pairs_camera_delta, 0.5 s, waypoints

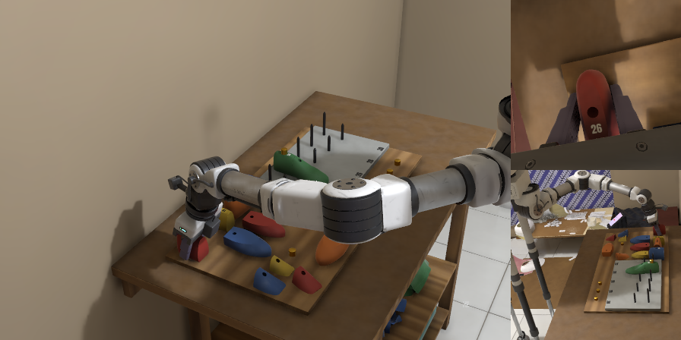R -142 172 1418, -22 72 65, 51 -48 71, 35. Base. Camera 928, -4 -84 -54

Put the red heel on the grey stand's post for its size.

position x=+18 y=-52 z=+0 grip=-11 | base forward=+0 left=+0 turn_left=+0.0
